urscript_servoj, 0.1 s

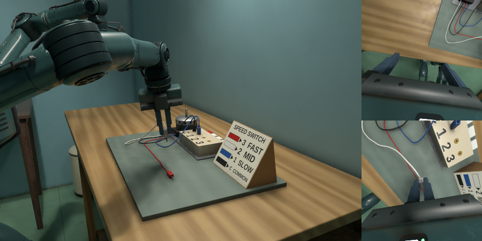R joints 115 26 -110 84 -69 75 -20, 533 -94 110, 13 10 -99, 95 -28 10, 11. L joints 147 45 -123 94 128 -99 41, 420 254 256, 0 0 -100, 0 -100 0, 110. Torso joints 242. Base. Camera 284 -840 354, 35 90 -27, 93 -38 -3
servoj([2.0154, 0.4466, -1.9167, 1.4726, -1.2077, 1.3166, -0.3449]) # right
rq_move(230) # right
servoj([2.5572, 0.7792, -2.1396, 1.6399, 2.2316, -1.7267, 0.7143]) # left
rq_move(0) # left
set_torso([0.242])
set_base([0.000, 0.000, 0.0000])

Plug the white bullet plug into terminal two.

servoj([1.9694, 0.4959, -1.8693, 1.4427, -1.2016, 1.2037, -0.3550]) # right
rq_move(255) # right
